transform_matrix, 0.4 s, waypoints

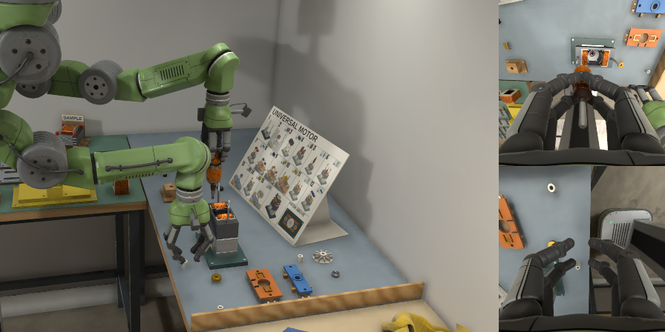R 397 -196 910, 0 -1 -100, -100 1 0, 20, tips 18 -18 146, 18 18 147, -18 18 146, -18 -18 146. L 506 2 1066, -1 1 -100, 1 -100 -1, 0, tips 20 6 145, 18 -8 145, -18 -6 144, -18 8 145. Base. Camera 123 -1384 1703, 30 86 -42, 95 -30 7
right matrix: -0.005 -1.000 0.003 0.397 -1.000 0.005 -0.005 -0.196 0.005 -0.003 -1.000 0.910; gripper: 0.020; thumb: 0.018 -0.018 0.146; index: 0.018 0.018 0.147; middle: -0.018 0.018 0.146; ring: -0.018 -0.018 0.146
left matrix: 1.000 0.012 -0.009 0.506 0.012 -1.000 0.010 0.002 -0.009 -0.010 -1.000 1.066; gripper: 0.000; thumb: 0.020 0.006 0.145; index: 0.018 -0.008 0.145; middle: -0.018 -0.006 0.144; ring: -0.018 0.008 0.145
base: 0.000 0.000 0.000

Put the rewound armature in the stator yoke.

right matrix: -0.011 -1.000 -0.001 0.397 -1.000 0.011 0.000 -0.196 0.000 0.001 -1.000 0.910; thumb: 0.019 -0.018 0.147; index: 0.018 0.017 0.146; middle: -0.018 0.017 0.146; ring: -0.018 -0.017 0.146
left matrix: 1.000 -0.004 0.002 0.526 -0.004 -1.000 -0.003 -0.035 0.002 0.003 -1.000 1.056; thumb: 0.019 -0.003 0.140; index: 0.018 0.008 0.137; middle: -0.018 0.009 0.137; ring: -0.018 -0.008 0.137
